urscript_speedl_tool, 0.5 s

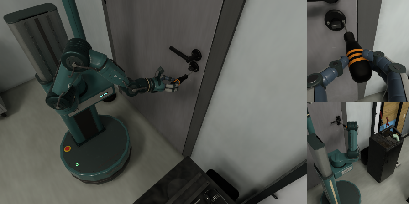R 101 638 649, 86 29 42, 45 -4 -89, 22, tips 0 -20 122, 10 12 122, -10 21 122. Camera 1594, 0 77 64, 100 0 0

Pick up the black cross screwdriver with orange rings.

speedl(in_tool([0.005, -0.003, 0.012, 0.00, 0.00, 0.00]), a=5)
rq_move(238)
set_thumb([0.000, 0.000, 0.000])
set_index([0.000, 0.000, 0.000])
set_middle([0.000, 0.000, 0.000])
